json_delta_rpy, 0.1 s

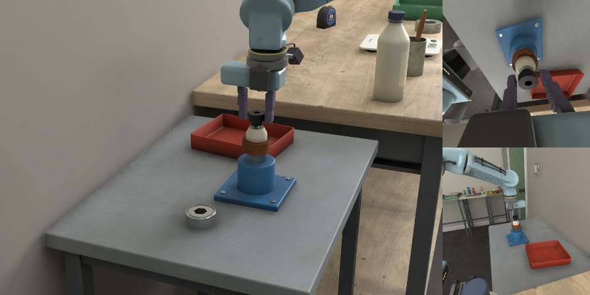R 591 201 153, 1 -1 -100, 100 -2 1, 37. Camera 262 1191 555, 35 -84 -41, -92 -38 -1

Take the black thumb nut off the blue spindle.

{"arm": {"position": {"x": 1.6, "y": 3.2, "z": 0.0}, "rotation": {"roll": 0.0, "pitch": 0.0, "yaw": -11.5}}}
